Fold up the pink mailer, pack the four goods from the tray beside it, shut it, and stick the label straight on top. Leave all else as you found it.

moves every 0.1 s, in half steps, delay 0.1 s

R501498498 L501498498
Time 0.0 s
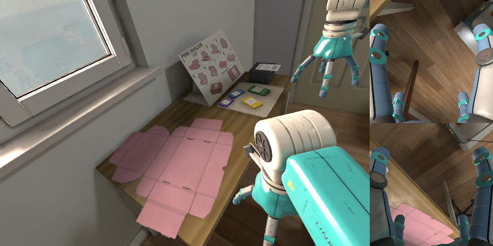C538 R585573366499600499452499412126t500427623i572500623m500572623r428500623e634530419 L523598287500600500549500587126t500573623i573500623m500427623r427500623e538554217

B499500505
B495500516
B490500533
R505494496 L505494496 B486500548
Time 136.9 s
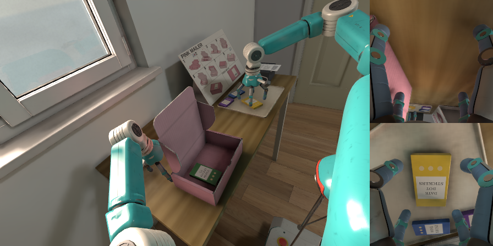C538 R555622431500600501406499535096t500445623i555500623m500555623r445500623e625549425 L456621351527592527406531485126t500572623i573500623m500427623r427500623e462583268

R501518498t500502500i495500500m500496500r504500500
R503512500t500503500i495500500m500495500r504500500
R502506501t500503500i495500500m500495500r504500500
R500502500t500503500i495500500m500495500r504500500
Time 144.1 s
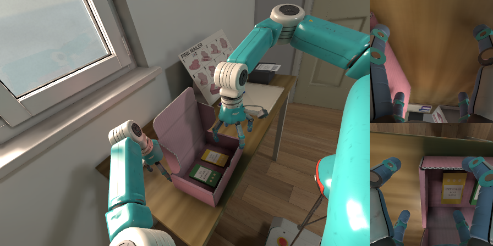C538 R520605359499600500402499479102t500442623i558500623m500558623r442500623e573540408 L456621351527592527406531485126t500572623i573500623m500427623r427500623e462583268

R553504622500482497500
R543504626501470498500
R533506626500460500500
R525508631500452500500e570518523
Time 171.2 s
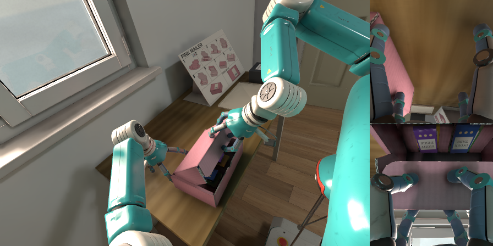C538 R508596344439569540421449467050t500468623i536500623m500531622r468500623e560525384 L458621350526593527406531486126t500573624i573500623m500427623r427500623e462582266

R520546485520500531500t500504499i493500499m500493499r507500499
R515540489512498518500t500503499i496500499m500495499r504500499
R513530492t500501500i499500500m500498500r502500500
R512518494493500490500t500499500i501500500m500499500r500500499
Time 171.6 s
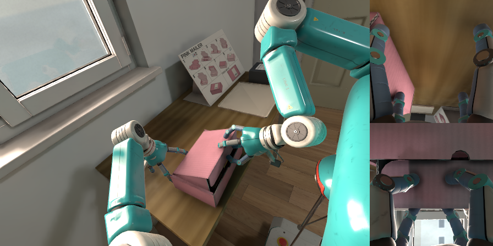C538 R511604342430556545429441462046t500470622i533500622m500529622r471500623e553530376 L458621350526593527406531486126t500573624i573500623m500427623r427500623e462582266

R510510493485500477500i502500501m500501500r499500500
R509506494480500469500t500499500r499500500
R509508494478500465500i502500501e521500539
R506512495477500464500t500498500i498500500m500502500r497500500
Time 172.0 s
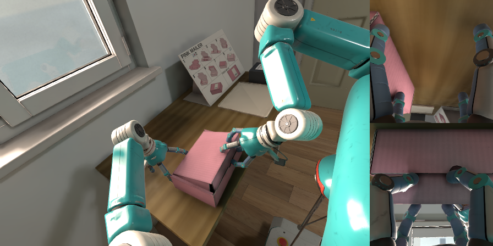C538 R513607341442572538419451468050t500468623i535500623m500531623r469500623e555531381 L458621350526593527406531486126t500573624i573500623m500427623r427500623e462582266

R505514496479500468500m500502500r497500500
R503508500487500481500
R501502498i499500500r500500501
hold
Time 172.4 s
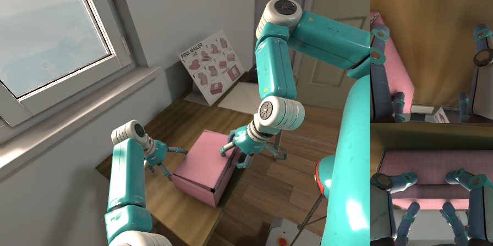C538 R515609340457586528411464474053t500467623i534500623m500533623r466500623e558533388 L458621350526593527406531486126t500573624i573500623m500427623r427500623e462582266

R501498498500500500500r501500500
R500504500495500494500t500500501m500501501
R500516500490500486500m500500501
R500522500490500486500
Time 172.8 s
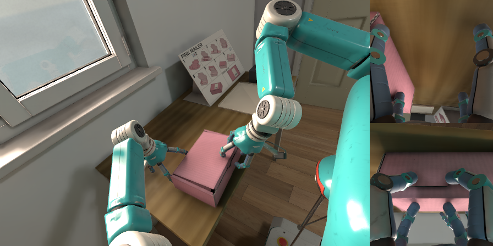C538 R515610340460588525409466475054t500466623i533500623m500534623r466500623e558534389 L458621350526593527406531486126t500573624i573500623m500427623r427500623e462582266

R503522500494500491500
R503514500
Rm500499500
hold
Rm500498500
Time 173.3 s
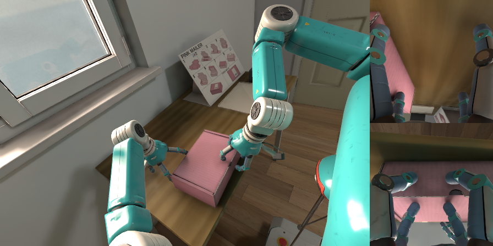C538 R515614340464591522408470476055t500467623i533500623m500534623r467500623e557537390 L458621350526593527406531486126t500573624i573500623m500427623r427500623e462582266

Rt500502500i499500501m500497500 Lt500498500i498500500m500502500r502500500
R500492500t500504499i496500500m500495499r504500500 L496488499t500489500i489500500m500510500r510500500
R499474502t500508498i491500498m500489497r509500498 L487474501t500488500i487500500m500512500r512500500
R502446514t500500499i499500500m500498500r501500501 L486452500t500490499i488500500m500510499r511500500
R511426530501500498500t500498501m500502501r498500501 L491430496t500493499i489500500m500510499r511500500
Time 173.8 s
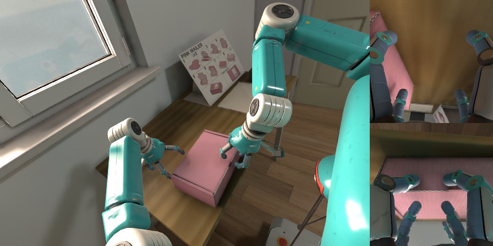C538 R515610340465591522408470476043t500472622i528500622m500528622r471500622e558536391 L456618350526593526406531486111t500562624i561500623m500438624r438500623e462581267

R526438563500500497500t500496501 L500416486500498503500t500494500i488500500m500511500r511500500
R544466597e591486579 L511416474503496507500t500495500i488500500m500512500r511500500
R555486615498500499500e611498586 L529440462504496512500t500494500i488500500m500512500r511500500
R557488619500500497500e621508581 L547472448506494516500t500493500i488500500m500512500r511500500
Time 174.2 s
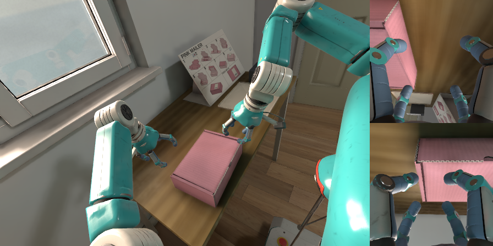C538 R521600357466592521407471476050t500468623i531500623m500531623r468500623e572530402 L457601346522593528405527484091t500555623i548500623m500450623r450500623e460573265

R556488618498500496500e626516568 L555496441506492519500t500492500i488500500m500512500r512500500
R555488620498500496500e634514553 L556500442506494519500t500491500i488500500m500512500r512500500
R556490621500500497500 L548498453504496515500t500491500i488500500m500512500r512500500
R556488618500500497500 L536498464504496512500t500490500i495500500m500511500r512500500
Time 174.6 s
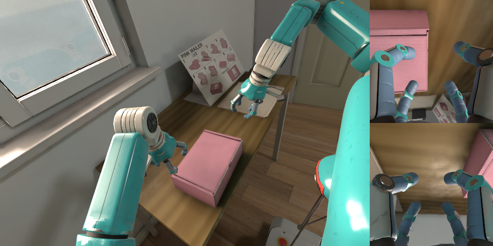C538 R533598383468593520407473476050t500468623i531500623m500531623r468500623e601533418 L468600334507594533403514480067t500545623i534500623m500464623r464500624e456574250

R557490617 L522498479t500488500i494500500m500505500r506500500
R561490617 L509498491500500503500t500488500m500504500r505500500
R566492614503502502500 Lt500498499i496500499m500503499r504500499
R572496610505502503500 Lt500496498i490500497m500510497r510500497
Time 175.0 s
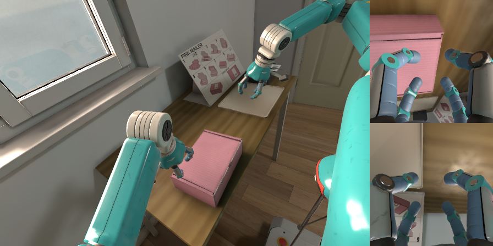C538 R548596413468593520407473477050t500468623i531500623m500532623r468500623e635540420 L471600331502594535403510479046t500531623i527500623m500472623r473500623e456574245

R579500603507502507500 Lt500495500i499500500m500501500r501500500
R587502599507502510500 Lt500494499i494500498m500505498r506500498
R593504593511502513500 Lt500490498i489500496m500511496r511500496
R597508588513502516500 Lt500499501i503500501m500497501r496500501
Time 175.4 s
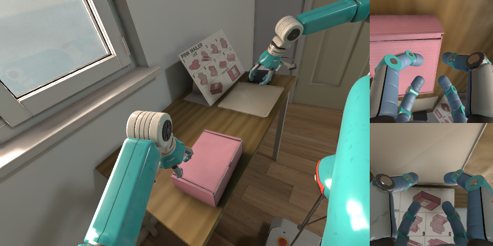C538 R564597433463589525408468476050t500468623i531500623m500532623r468500623e653543414 L472600331502594534403510479036t500527622i522500622m500477622r478500622e456574245

R603512583514504518500e592520433 Lr493500502
R605512580513504519500e579524434
R604512579513502519500e567524437
R604514579515502520500
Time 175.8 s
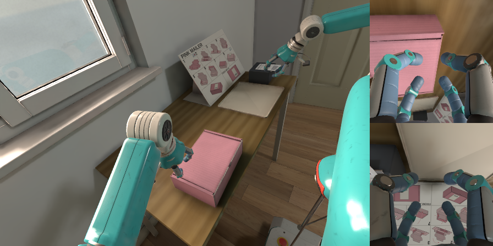C538 R588600454450579535413457475050t500468623i531500623m500532623r468500623e676549397 L472600331502594534403510479039t500526624i525500623m500474623r474500623e456574245

R597514574514504518500
R588512565513504516500
R567508550511502513500
R551504536509502509500
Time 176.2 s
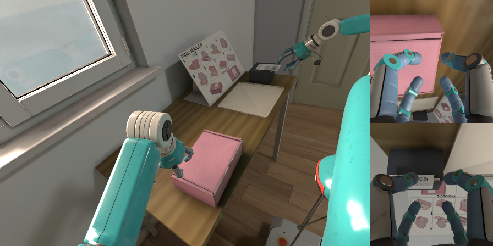C538 R606602468442569543418449473050t500468623i531500623m500532623r468500623e682552390 L472600331502594534403510479039t500526624i526500623m500474623r474500623e456574245

R529502521
R510500507502500501500
hold
hold
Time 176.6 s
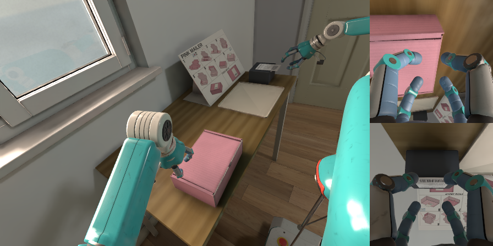C538 R611603472440566545420447472050t500468623i531500623m500532623r468500623e683555389 L472600331502594534403510479039t500526624i526500623m500474623r474500623e456574245

R496508502t500502500i498500500m500498500r502500500
R491522509t500505500i495500500m500495500r506500500
R486530512i495500500m500495500
R484528516500498500500t500505500i494500500m500494500r506500500
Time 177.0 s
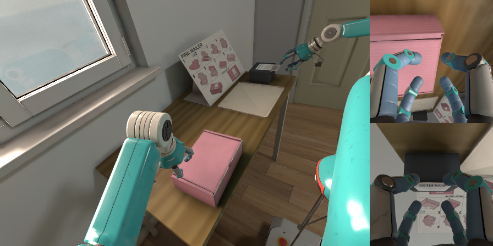C538 R609606473440566545420447472044t500471623i529500623m500529623r471500623e682555390 L472600331502594534403510479039t500526624i526500623m500474623r474500623e456574245

R481518516t500505500i494500500m500494500r506500500
R480506515t500505500i494500500m500494500r506500500
R481500513t500505500i494500500m500494500r506500500
R485498511t500505500i494500500m500494500r506500500
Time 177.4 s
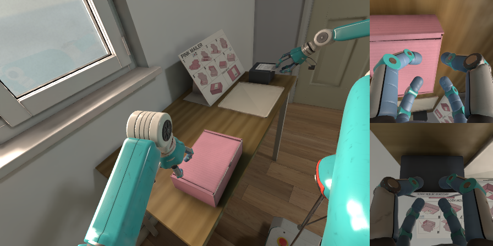C538 R605610476440566545420447471032t500477623i522500623m500522623r478500624e678554396 L471600331502594534403510479039t500526624i526500623m500474623r474500623e456574245

R491496506t500505500i494500500m500494500r506500500
Rt500505500i494500500m500494500r506500500
Rt500505500i494500500m500494500r506500500
Rt500505500i494500499m500494499r506500499
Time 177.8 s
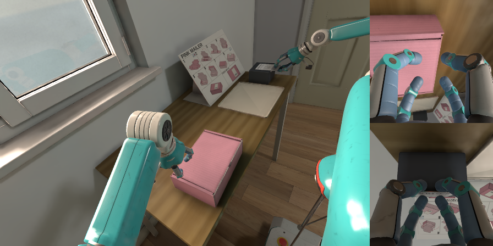C538 R603610478440566545420447471019t500483623i516500624m500516624r484500624e676553398 L471600331502594534403510479039t500526624i526500623m500474623r474500623e456574245

R500498500t500505500i494500499m500494499r506500499
Ri494500500r501500500
Rt500503498i495500497m500495497r506500497
Rt500508495i489500493m500489493r512500493
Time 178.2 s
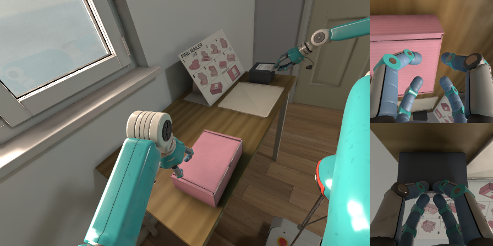C538 R603610478440566545420447471013t500486624i512500624m500513624r487500624e676553398 L472600331502594534403510479039t500526624i526500623m500474623r474500623e456574245

Rt500511493i484500489m500483490r517500490
Rt500511494r517500490
hold
hold
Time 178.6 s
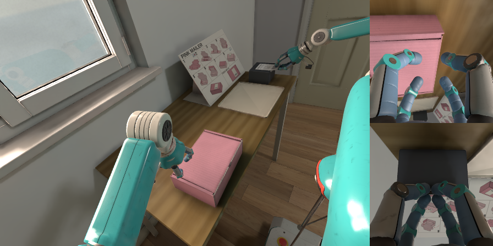C538 R603609478440565545421447471008t500489622i509500622m500510622r490500622e677553398 L472600331502594534403510479039t500526624i526500623m500474623r474500623e456574245

R500490500i486500492
R496474502
R491456506
R485440511t500507496r511500493e494496505
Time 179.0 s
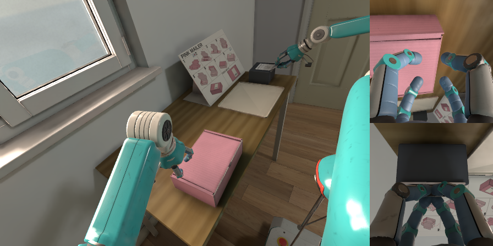C538 R602606479440566545420447471002t500491621i508500621m500506620r494500620e676553398 L471600331502594534403510479039t500526624i526500623m500474623r474500623e456574245

R477428518t500503499i492500496m500494497r506500497e488498514
R467420518
R450424494497500498500
R432440464495498494500t500503498
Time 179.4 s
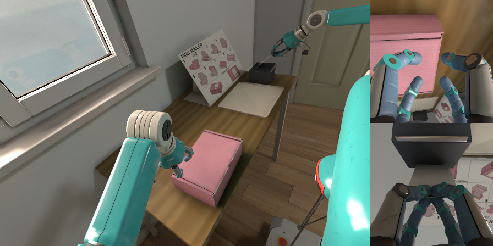C538 R595590482440567544420447471002t500491621i508500621m500507621r493500621e674552401 L472600331502594534403510479039t500526624i526500623m500474623r474500623e456574245

R422462434494498491500
R419486410494498491500
R416496401493496490500
R414496400493496490500
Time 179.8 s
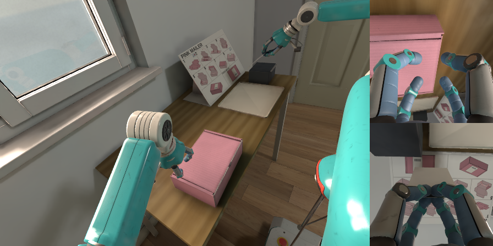C538 R578584466444573540417452472002t500491621i508500621m500507621r493500621e669548404 L472600331502594534403510479039t500526624i526500623m500474623r474500623e456574245

R416496401493498490500
R416496401491498489500
R418496402491496489500
R417496399491496491500
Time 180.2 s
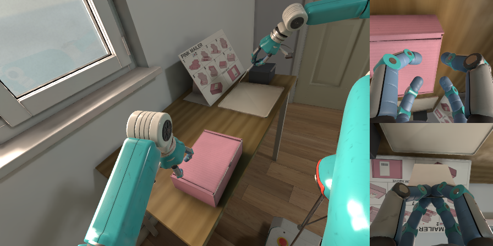C538 R557584441451580533413458472002t500491621i508500621m500507621r493500621e655543413 L472600331502594534403510479039t500526624i526500623m500474623r474500623e456574245

R420496399495498494500e415470530
R422498396496498495500e409464524
R426498393498498499500e404466518
R429500393e399470511
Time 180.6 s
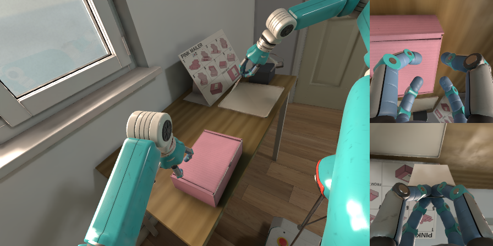C538 R542584421454583530412461472002t500491621i508500621m500507621r493500621e641537418 L471600331502594534403510479039t500526624i526500623m500474623r474500623e456574246

R432502388502498504500e392470504
R434504386503498507500e387470493
R437502384505500511500
R442504385506500512500
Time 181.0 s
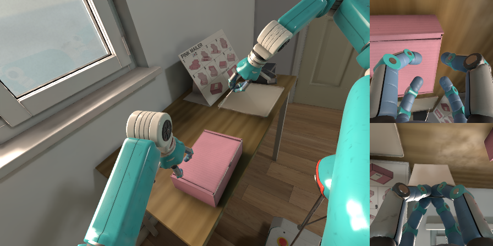C538 R525586393450580532414458470002t500491621i508500621m500507621r493500621e610529417 L471600331502594534403510479039t500526624i526500623m500474623r474500623e456574246

R443504383506500512500
R441506382506500512500e370478442
R441506382508500513500e371480426
R443504383508500513500e380490417
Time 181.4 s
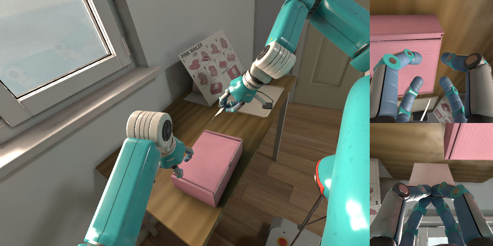C538 R514587371444575536418453468002t500491621i508500621m500507621r493500621e589525409 L471600331502594534403510479039t500526624i526500623m500474623r474500623e456574246

R451504394506500512500e399496414
R457504408505498511500
R466502427504498508500
R477500449504500505500
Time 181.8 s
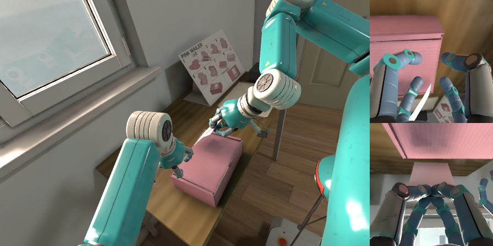C538 R503588349438568539422448466002t500491621i508500621m500507621r493500621e566524391 L471600331502594534403510479039t500526624i526500623m500474623r474500623e456574246

R489500475
hold
hold
hold
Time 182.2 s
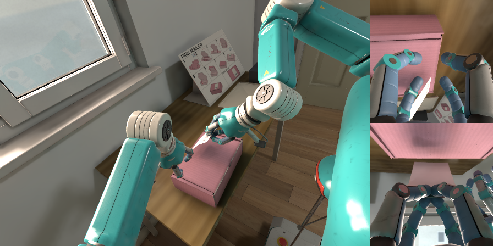C538 R500589344437567540422447465002t500491621i508500621m500507621r493500621e561525384 L471600331502594534403510479039t500526624i526500623m500474623r474500623e456574246

R503512500 L510498514495500504500
R506528499 L518498533490500507500
R511536498500500503500 L531500554483498510500
R517536490504500505500 L536502567479498512500
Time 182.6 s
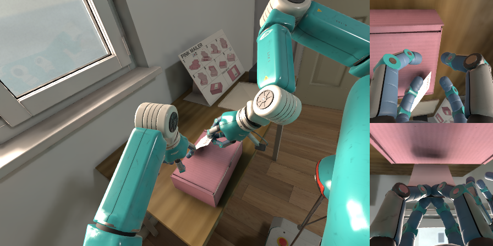C538 R501593344437567540422447465002t500491621i508500621m500507621r493500621e559527384 L474600336499596529403506478039t500526624i526500623m500474623r474500623e456572251

R521534488504500505500e481512482 L542502576477500515500
R519534487503500507500 L543504575478500517500
R517532490504500508500 L536514560484500513500
R514530490504500505500 L524524542487498508500
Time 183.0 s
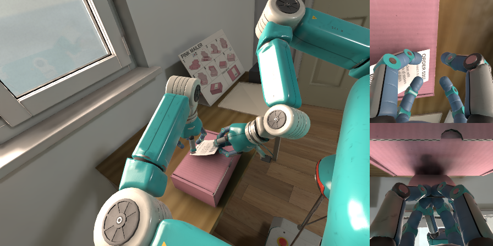C538 R505601342434562541425444464002t500491621i508500621m500507621r493500621e555530381 L482602351488598513403491478039t500526624i526500623m500474623r474500623e464567276

R511528491504500505500 L510528520
R510524493504500505500i492500495 L505528506499500502500
R505514496 L501524498
L501520498
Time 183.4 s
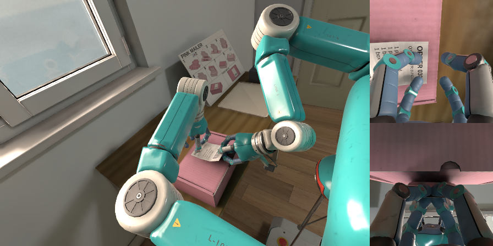C538 R507608340432559543427443463002t500491621i508500621m500507621r493500621e551535377 L484609355486599508403488478039t500526624i526500623m500474623r474500623e469568284

L501516498
L500516500
L500516500i502500501
hold
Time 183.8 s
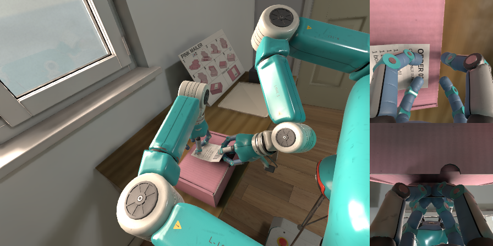C538 R507608340432559543427443463002t500491621i508500621m500507621r493500621e551535377 L484611355486599508403488478038t500526624i525500622m500475622r474500623e469570283

Lm500498502
Li503500502
Rt500502499i494500497m500495497r505500497
Rt500501500i498500499m500498499r502500499 Li504500503m500497503
Rt500499500i501500500m500501500r499500500
Rt500498500i502500500m500502500r498500500 Lm500496503
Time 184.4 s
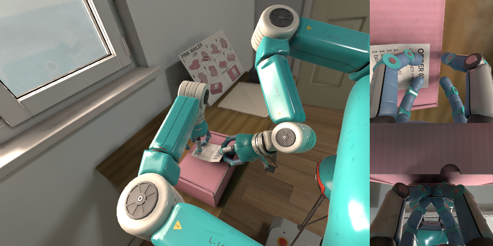C538 R507608340432559543427443463003t500491621i508500622m500507621r493500621e551535377 L485611355486599508403488478038t500526624i525500622m500475622r474500623e469570283

Rt500496500i504500500m500503500r497500500 Li505500503
Rt500495500i505500500m500504500r496500500
Rt500489502i511500501m500509501r491500501 Lm500495502
Rt500487503i514500502 Li506500502
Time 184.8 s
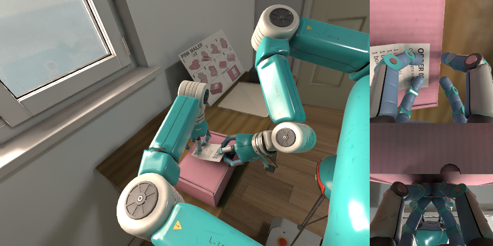C538 R507608340432559543427443463008t500490620i509500620m500511621r489500621e551535377 L485610355486599508403488478038t500526624i525500623m500475623r474500623e469570283

Rt500485504i515500503m500507501r493500501 Lm500494502
Rt500484505i517500504m500504501r496500501 Li507500503m500494503
Rt500483505i517500505r497500501 Lm500493503
R498498499500500500500t500497502i515500504m500502501 L500498500500500500500i508500503
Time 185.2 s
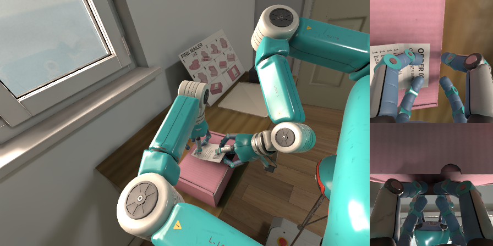C538 R507608341432559543427443463026t500479622i516500621m500518622r482500622e551535377 L485610355486599508403488478038t500526624i525500623m500475623r474500623e469570283

Rt500505500i513500504
Rt500507499 Lm500494502
Ri505500502 Li505500501
Ri503500501 Lm500496501
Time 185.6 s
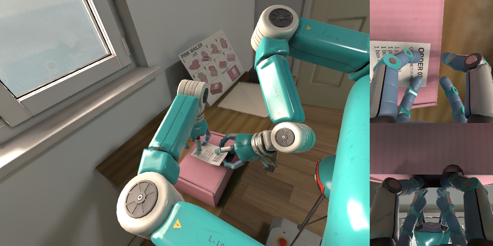C538 R507608341432559544427443463028t500478624i526500624m500520623r480500623e551535377 L484610356486599508403488478041t500526624i528500624m500472624r474500623e469569283

Ri502500501 Li504500500
Ri501500501 Lm500496500
R502496501i500500501 Li503500500
R503494502i499500500 Li502500500m500497500
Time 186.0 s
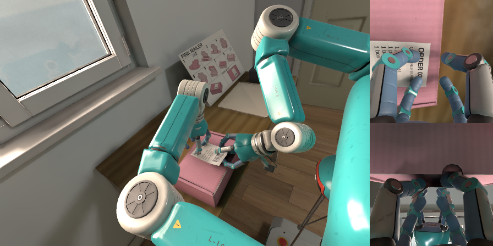C538 R507608341432559543427443463027t500480623i526500624m500520623r480500623e551535377 L484610356486599508403488478041t500526624i529500624m500472624r474500623e469569283

R504492505i497500499 Li501500500
R504494505i495500499
R505496506i494500498 Li500500501
Ri496500499 Li499500500m500498500
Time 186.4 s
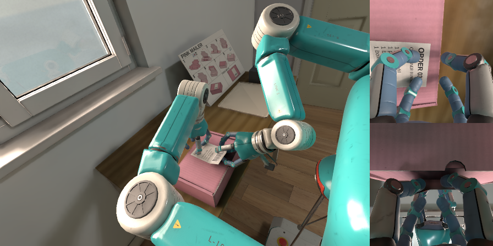C538 R507607342432559543427443463026t500480623i525500624m500520623r480500623e552535378 L484610356486599508403488478041t500526624i529500623m500472623r474500623e469569283

R502498501i497500499 Lm500499500
Li499500500
Li498500500
Lm500500501
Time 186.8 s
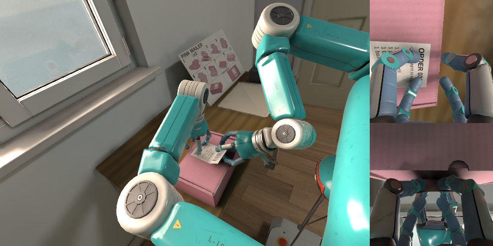C538 R508607342432559543427443463026t500480623i521500623m500520623r480500623e552535379 L484610355486599508403488478042t500526624i529500623m500471623r474500623e469569283

Rt500503500i497500500m500497500r503500500 Li498500500m500501500
R501498496t500505500i495500500m500495500r504500500 Li498500500
R496498492i495500500r504500500 Lm500501500
R495498489t500505500i495500500m500495500r505500500
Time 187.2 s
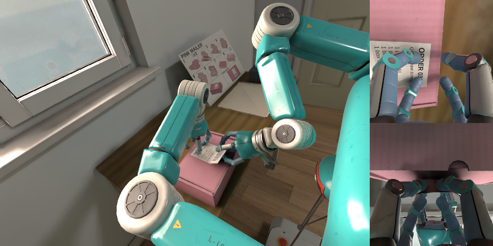C538 R508607342432559543427443463022t500483623i518500623m500518623r482500623e552535378 L485610355486599508403488478041t500526624i527500623m500472623r474500623e469569283

R495498489t500505500i495500500m500495500r505500500 Li499500500m500501500
R496498492t500505500i495500500m500495500r505500500 Lm500502500
R496498495t500505500i494500500m500495500r505500500
R500498497t500505500i494500500m500495500r505500500
